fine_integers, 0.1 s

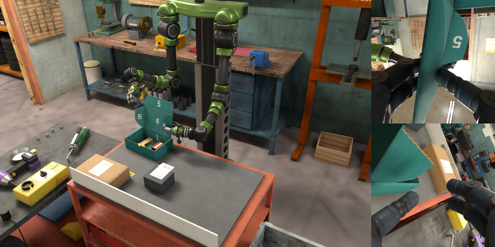R 513 -189 1048, 77 55 -32, 50 -22 84, 31, tips 0 -25 145, 12 24 147, -12 24 147. L 514 76 984, -21 -98 -5, 97 -21 15, 3, tips 0 10 143, 12 -10 145, -12 -11 146. Base. Camera 1722 1178 1968, -67 -53 -52, -60 80 -4
51322,-18902,104840,15560,17682,16429,3145,0,-2483,14531,1151,2363,14652,-1152,2381,14688,51383,7612,98378,14582,10086,-12229,296,0,964,14334,1152,-970,14529,-1151,-1114,14575,0,0,0

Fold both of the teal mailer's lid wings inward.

51013,-18581,104333,9262,21399,14757,3428,0,-2608,14529,1152,2541,14651,-1151,2480,14688,51453,7606,98402,14588,10123,-12255,0,0,-1412,12957,1151,1111,13439,-1152,1207,13371,3,-1,1
